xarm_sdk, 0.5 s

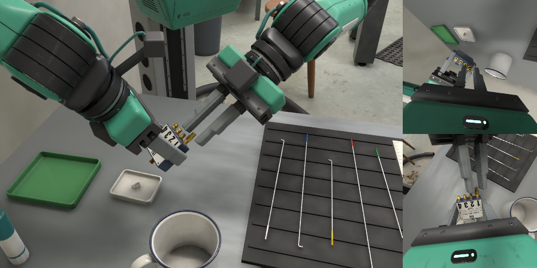R 535 -397 110, 10 57 -82, 98 -17 0, 54. L 562 -362 134, -14 -81 -57, 94 7 -34, 18. Camera 881 -590 447, -62 46 -63, 61 80 -2
right.set_servo_cartesian([534.8, -396.9, 110.0, 179.8, -35.1, 80.1])
right.set_gripper_position(418)
left.set_servo_cartesian([562.3, -361.6, 134.2, -149.3, 48.8, 118.3])
left.set_gripper_position(140)

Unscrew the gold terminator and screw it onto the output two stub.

right.set_servo_cartesian([534.8, -396.7, 110.3, 179.8, -35.1, 80.1])
right.set_gripper_position(341)
left.set_servo_cartesian([561.9, -362.1, 134.6, -222.9, 39.3, 24.1])
